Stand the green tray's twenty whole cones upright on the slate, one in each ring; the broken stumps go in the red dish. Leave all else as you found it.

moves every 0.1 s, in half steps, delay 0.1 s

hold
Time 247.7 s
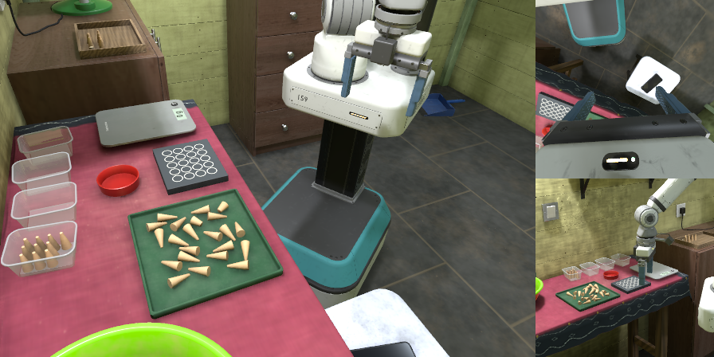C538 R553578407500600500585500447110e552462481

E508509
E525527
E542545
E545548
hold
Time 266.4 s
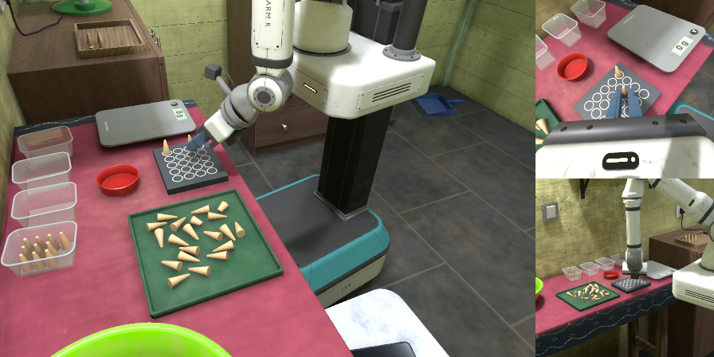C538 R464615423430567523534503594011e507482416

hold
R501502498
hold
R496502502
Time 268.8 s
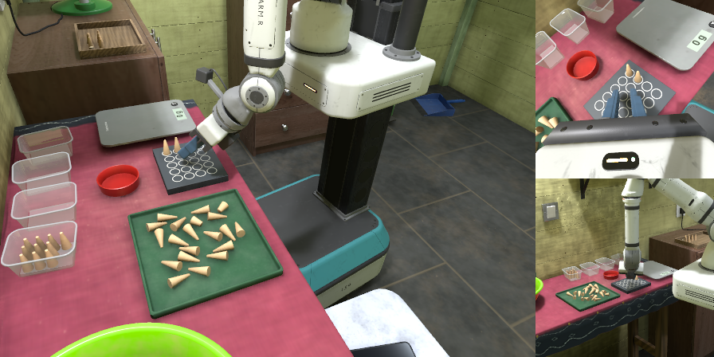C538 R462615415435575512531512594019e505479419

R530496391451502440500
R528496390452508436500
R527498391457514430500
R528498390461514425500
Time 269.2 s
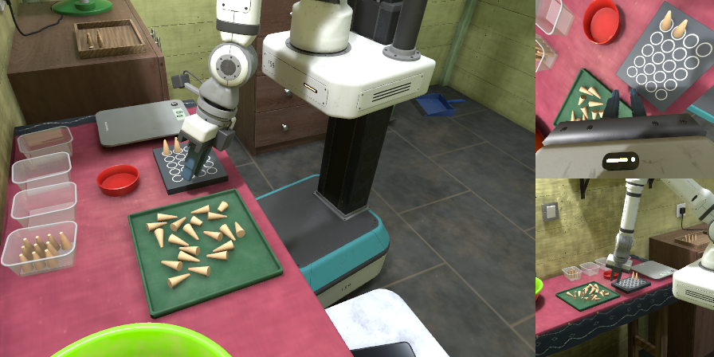C538 R468614393469594484541528587019e501471429

R526498386465506421500
R526496383468492420500
R525500387475476421500
R524502392483462428500
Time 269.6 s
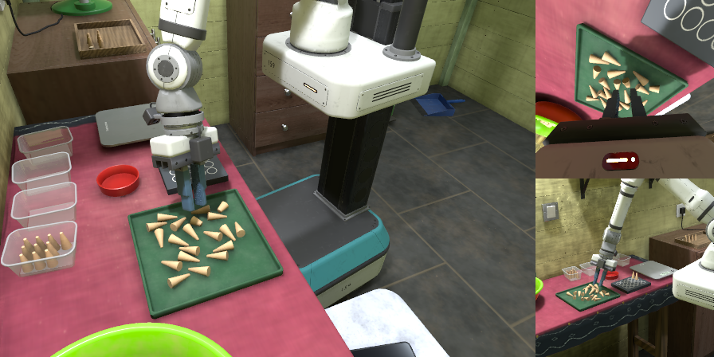C538 R474614371518591463558521579019e489478429

R522508403491450437500
R519510416497446448500
R516512441501454464500
R511512462503466479500
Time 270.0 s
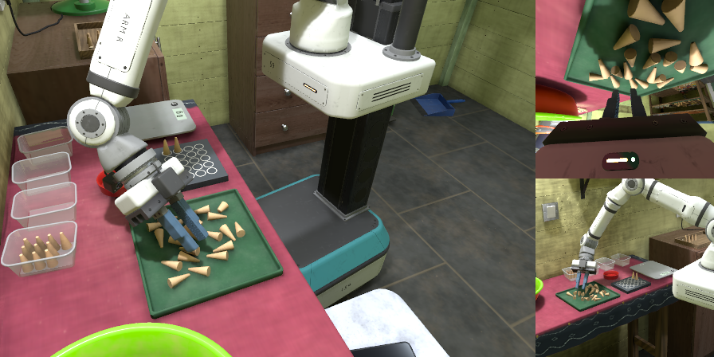C538 R479615352565570471537504593019e478504418

R506506484501482490500
hold
hold
hold
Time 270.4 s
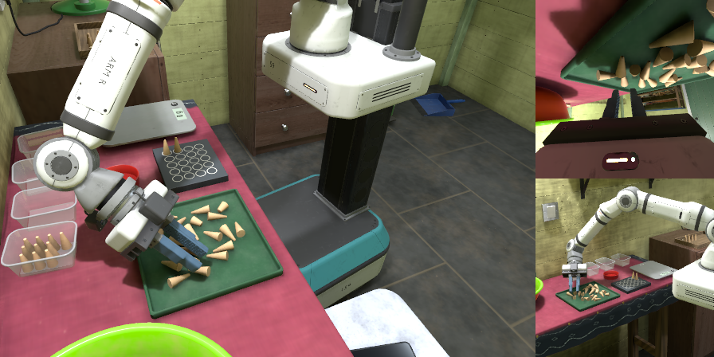C538 R480616347575564483522500598019e478517414

hold
R500510500501500498500
R500518500
R500524500
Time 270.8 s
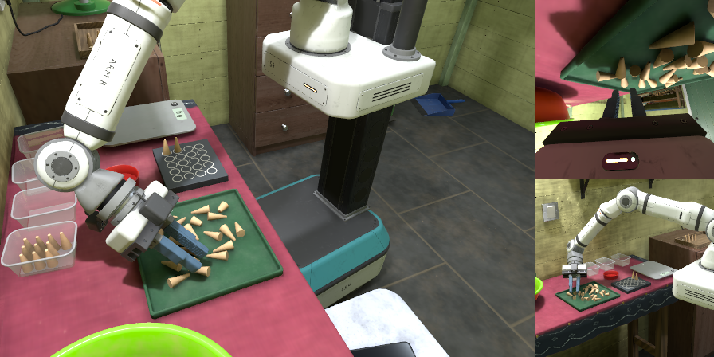C538 R480617347575564483522500598019e477518413

R500520500
R502516501
R500512500
hold
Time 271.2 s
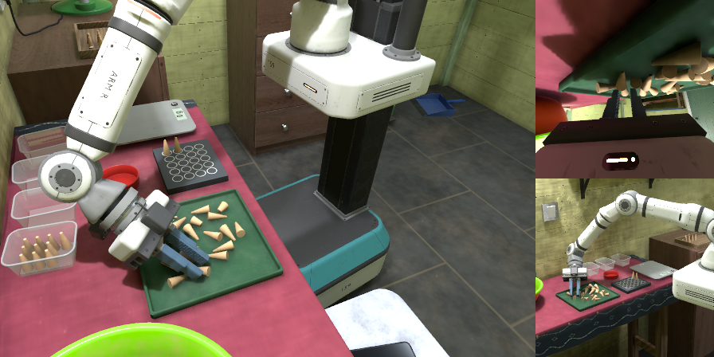C538 R480622347576563483522500598019e477522413

R500502500500500500490
hold
hold
hold
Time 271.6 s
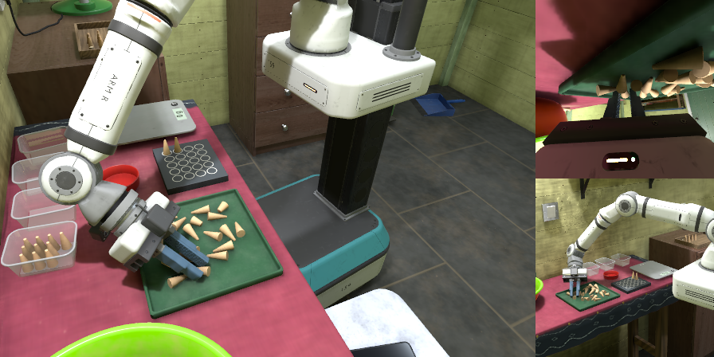C538 R480622347576563483522499598012e477523413

R500496500
R500486500
R500474503499502502500
R498470509496510505500
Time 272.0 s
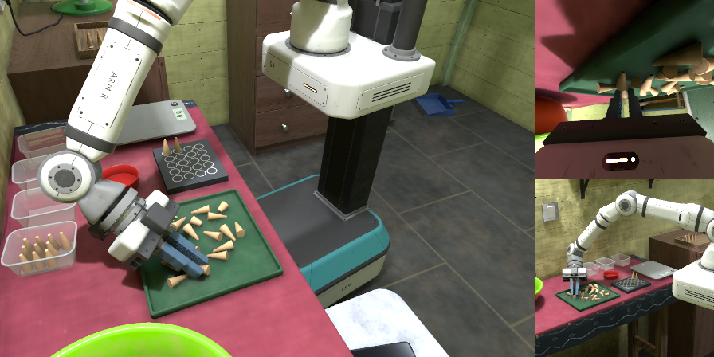C538 R480620347576563483522500598011e477522413

R496472520495522509500
R489476543496536520500
R484476568498548533500
R479478590502552547500
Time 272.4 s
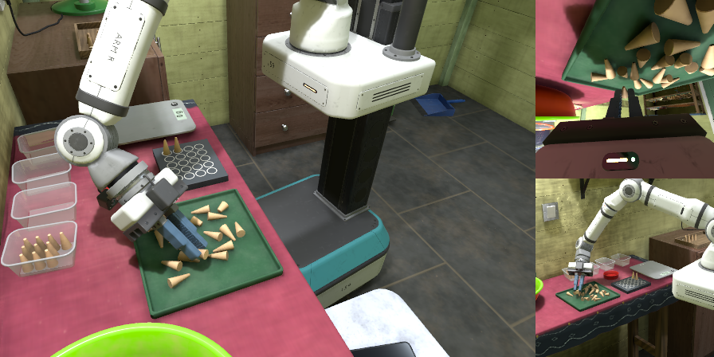C538 R479615353565569468539506592011e478507417

R477484604508552559500
R475492613517540570500
R474494617526526577500
R473498619536506581500
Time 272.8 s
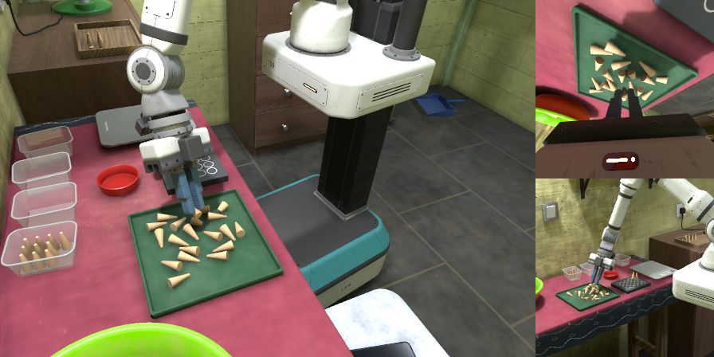C538 R474612373519589459560522576011e487479430

R471502620543490579500
R469504613549482576500
R468506612556484574500
R469512607561490570500
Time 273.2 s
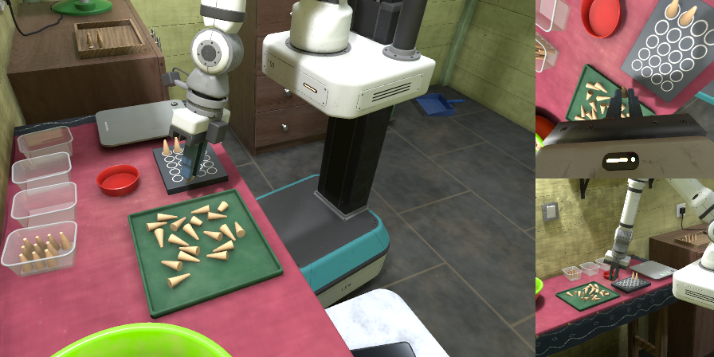C538 R467612396470594485542527587011e500469433

R468516599566498567500
R471516578560502556500
R478516550546504539500
R488514524526504522500
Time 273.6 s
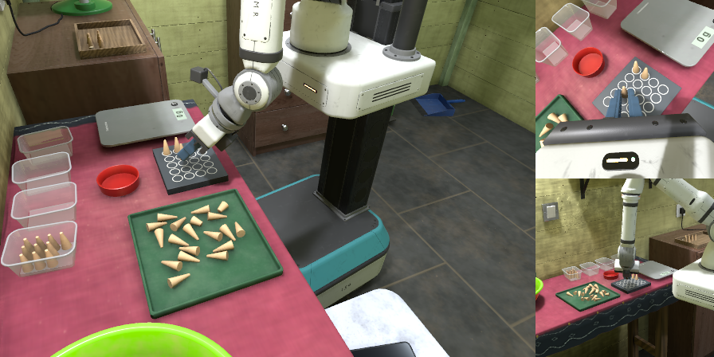C538 R461614414434572520534505594011e506478420

hold
R500504500
hold
R500500500
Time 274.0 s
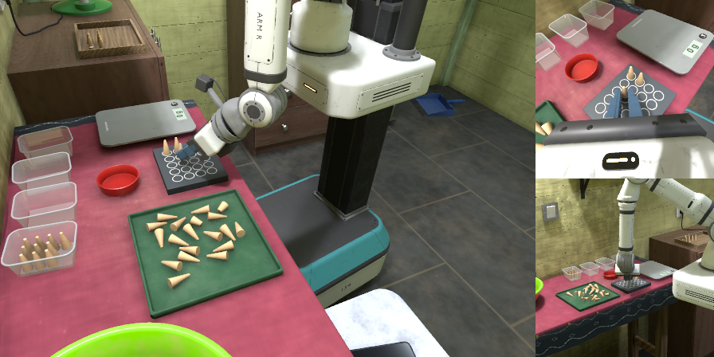C538 R460616416430566526535500594011e506485414

R497500500
R483504504
R471508509503500500500
R466512513
R470512511501500498500
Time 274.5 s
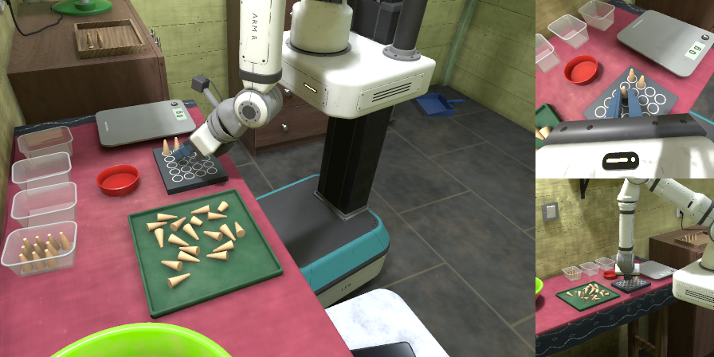C538 R457616417430566526535500594011e504486415

R481512507
R489510504
hold
R500502500500500500507
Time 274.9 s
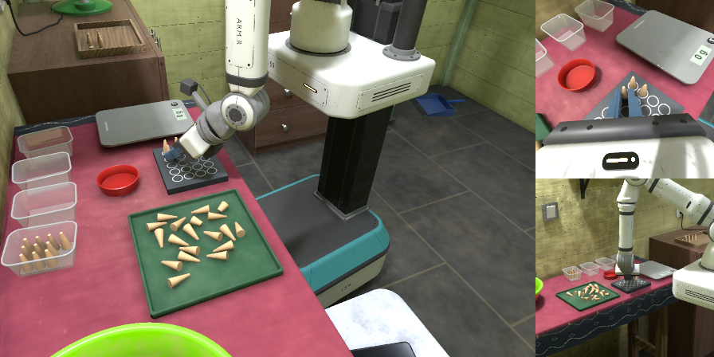C538 R453619419430566527535499594011e500488415

R500502500
hold
hold
R503498500
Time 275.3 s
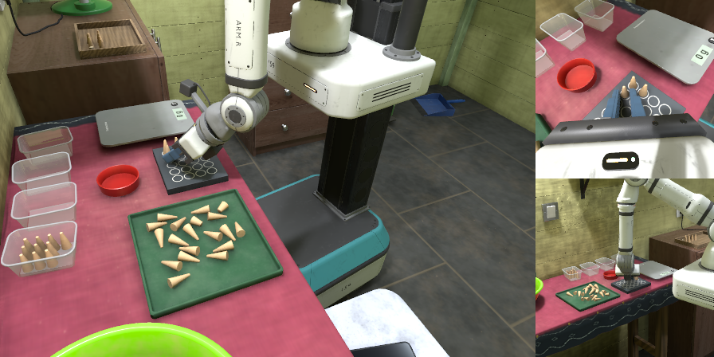C538 R453619419430566527535499594018e499488415

R508490497
R516484493
R519482487494498495500
R520486480485496487500
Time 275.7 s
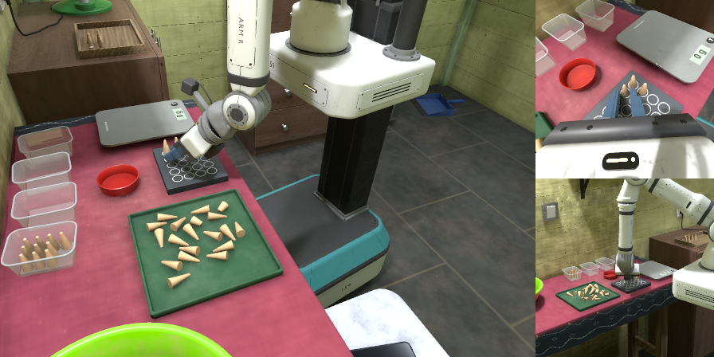C538 R454618418430567527535499594018e501487415

R527488460466496469500
R536490439451496450500
R542490426439502435500
R545494420437510426500
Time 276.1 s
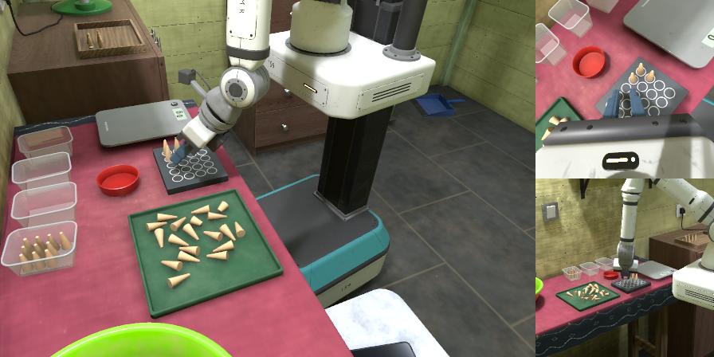C538 R460615410444582510533511594018e502476424

R544494417443518422500
R543496416450520423500
R541496412457514427500
R541498412463504426500
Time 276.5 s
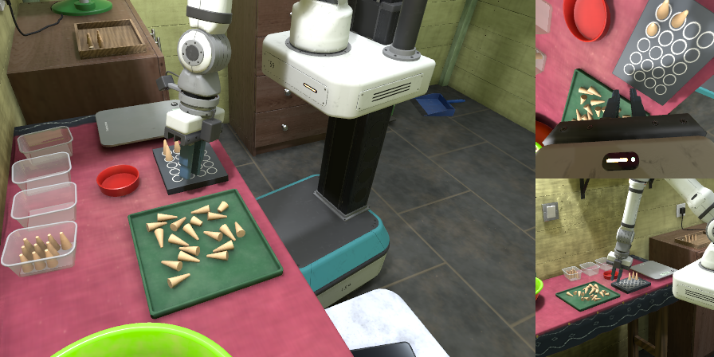C538 R468614394490597477552525582018e494470435

R540500413469490426500
R539502415474478425500
R537506419482468429500
R534508429486464436500
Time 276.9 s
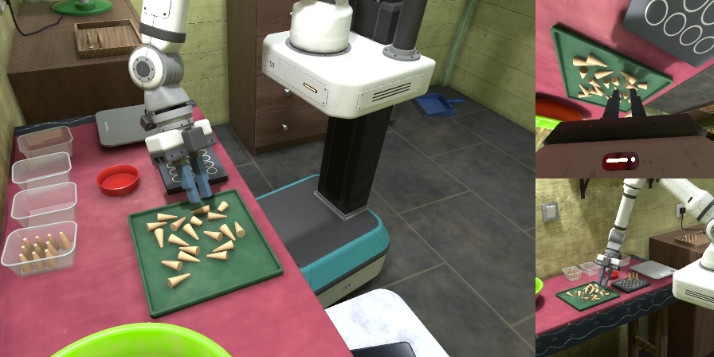C538 R477614377537583459559513580018e482481432

R525512453491468453500
R515512473495476469500
R508508488
R502502494500496494500
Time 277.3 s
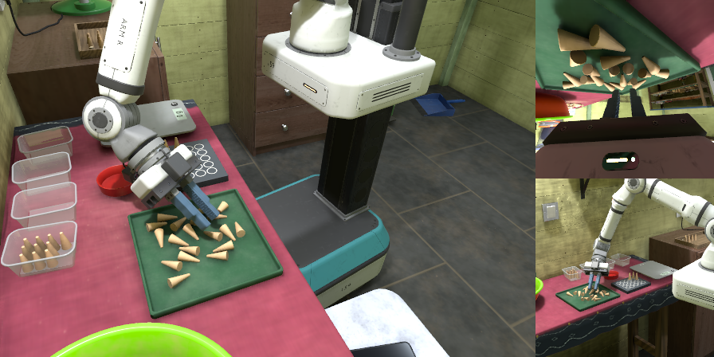C538 R482616367572561467541500591018e473502423

hold
R500500500
hold
R502506501500502500500
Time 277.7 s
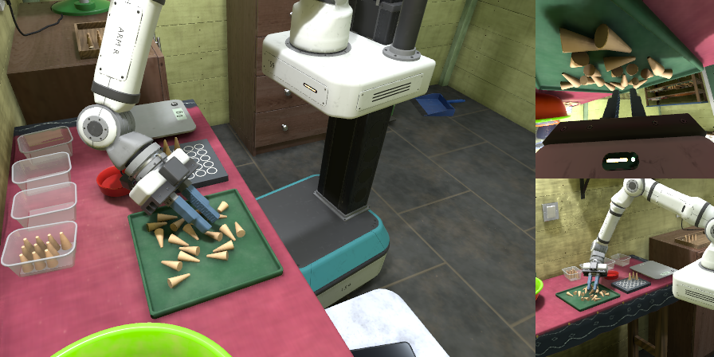C538 R482616366573560467541500591018e473503423

R502514501500506500500
R502520501500506500500
R502522501
R500518500
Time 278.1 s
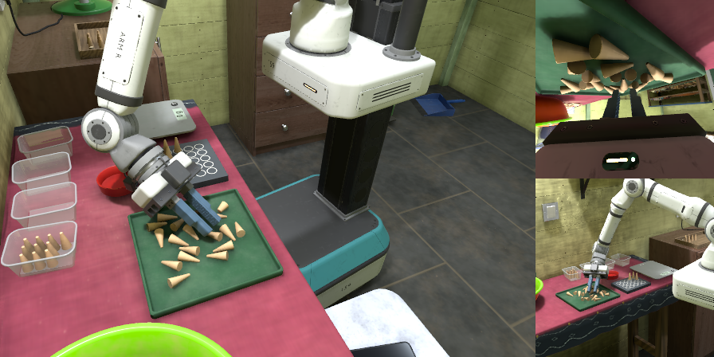C538 R482619366572560466543500590018e473504423

R500514500
R500508500
hold
R501500498500500500491
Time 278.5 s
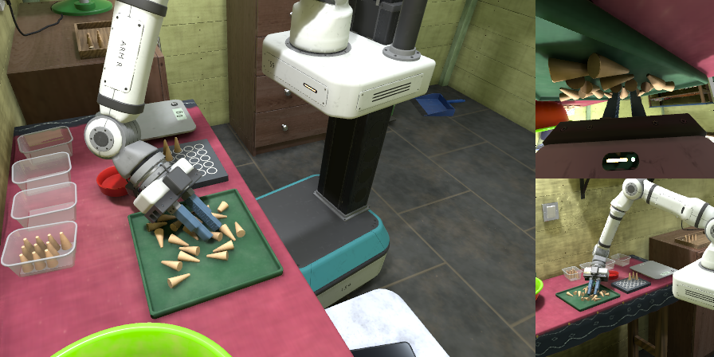C538 R482622366572560465543500590018e472506422

hold
R500500500
hold
R500500500500500500497
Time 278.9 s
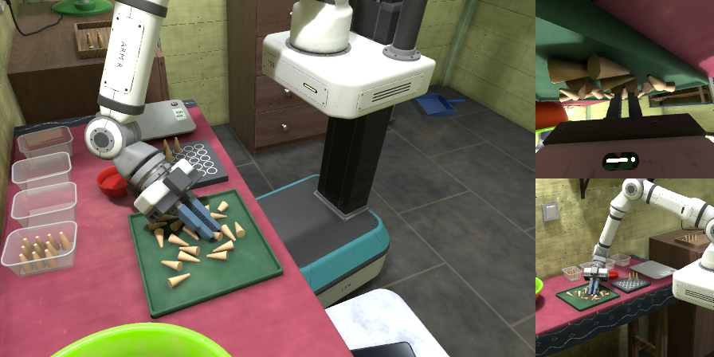C538 R483622366572560465543500590010e472507422

R500500500
R500492500
R500480500
R499472504501506508500
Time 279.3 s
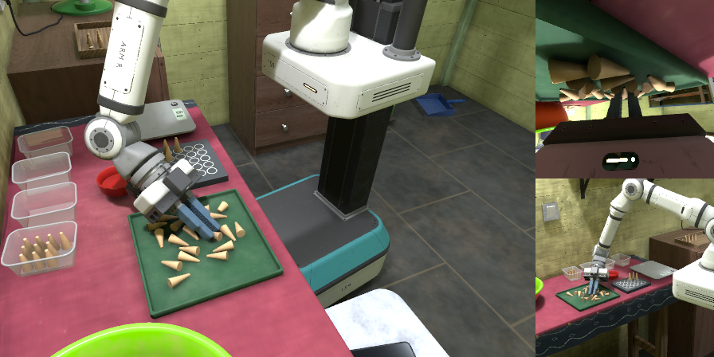C538 R482622366572560465543500590010e472506422

R498470514502514520500
R496470536508526541500
R490470570516538564500
R485474600527536583500
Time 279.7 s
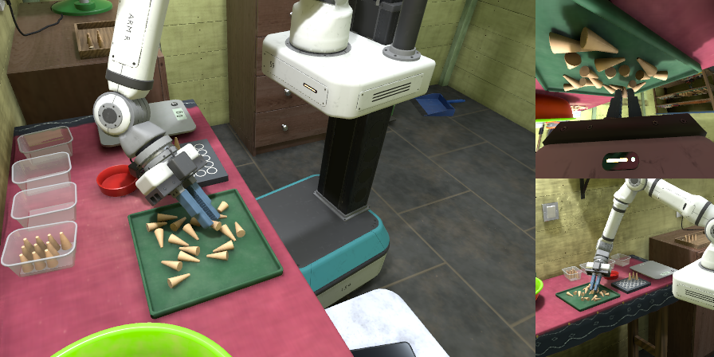C538 R482616369560570460551505586010e477494426

R481480618534526592500
R479488621541506590500
R479494624546490584500
R477498620550482577500
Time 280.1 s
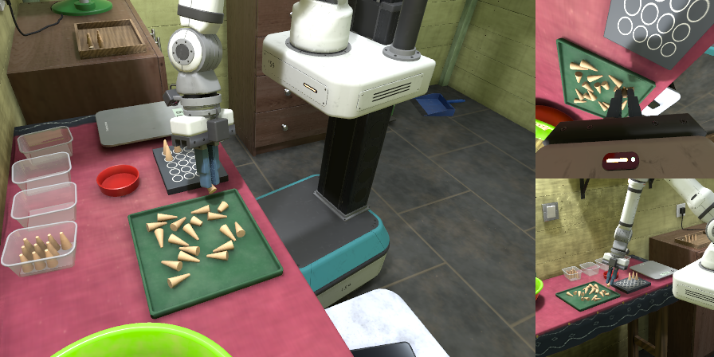C538 R478612390503596471558522578010e496469435

R475502618554482572500
R474508614558486568500
R472512604560492562500
R474516583555496552500
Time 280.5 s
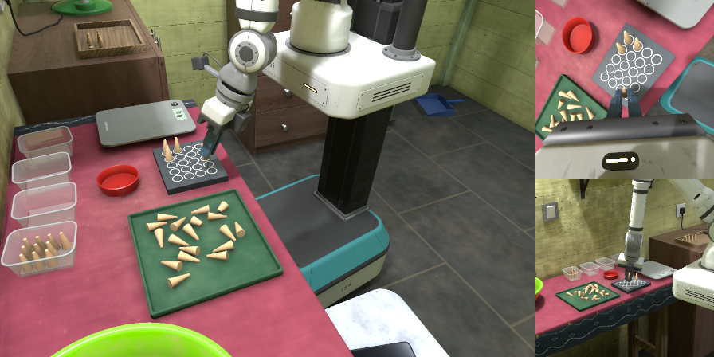C538 R473612414456590502538516591010e507468430

R480516554541498538500
R488514527523500522500
R494508508511500509500
R497504500
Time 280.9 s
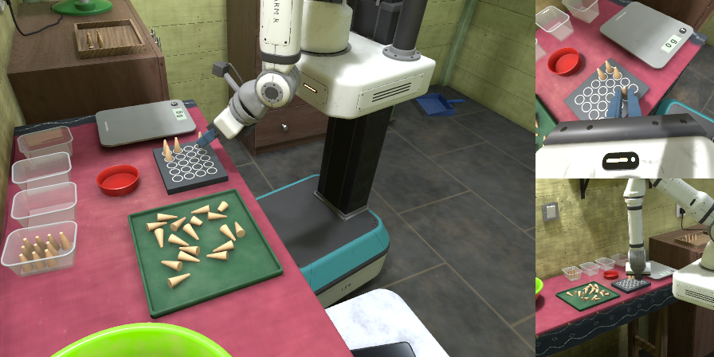C538 R469614426433570525534499594010e510480417

hold
hold
R486506507
R472510511503500500500
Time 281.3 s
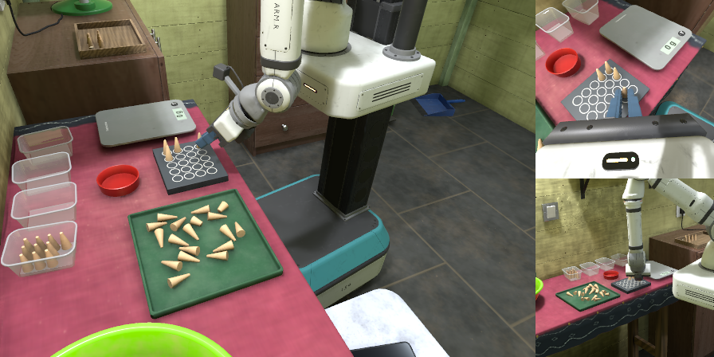C538 R469615426433569526534498594010e510481416

R466512513
R471512509503500500500
R481512507
R489510504
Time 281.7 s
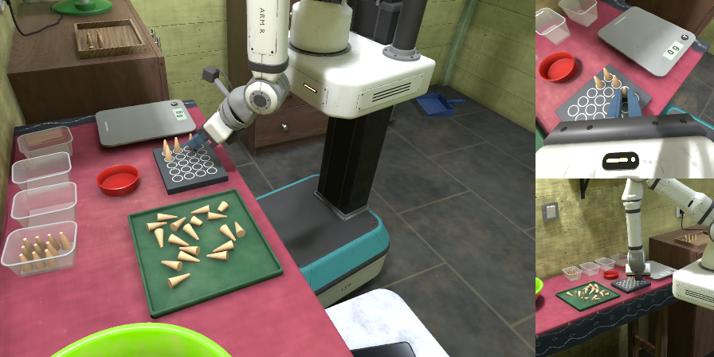C538 R463617429433569527534497594010e504484416

R496506502
R499502502500500500508
hold
hold
